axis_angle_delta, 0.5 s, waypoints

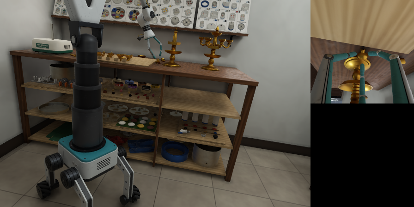R 121 -692 860, -31 -29 -91, 25 -94 21, 44, tips 0 -28 199, 25 14 199, -24 14 199. Base. Camera -877 544 1016, 58 -75 -33, -76 -64 10

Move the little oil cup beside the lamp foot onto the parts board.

position: -1.0 -1.1 -3.5; rotation: 0.08 0.09 -0.99 1.5; gripper: 4.4; thumb: 0.0 0.0 0.0; index: -0.1 -0.1 0.0; middle: 0.0 0.0 0.0
base: 0.0 0.0 0.0
